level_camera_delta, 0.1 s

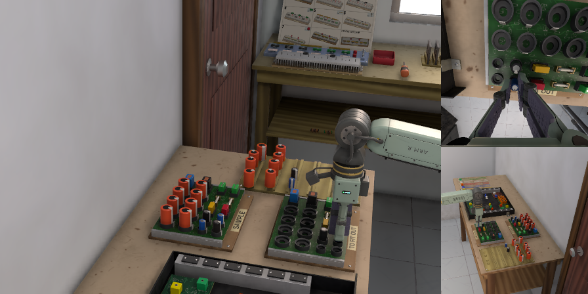R 282 758 1166, -1 100 0, 15 0 99, 12. Base. Camera 809, 1 43 90, 100 -3 0

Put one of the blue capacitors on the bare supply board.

R500517500500500500488 B500500500
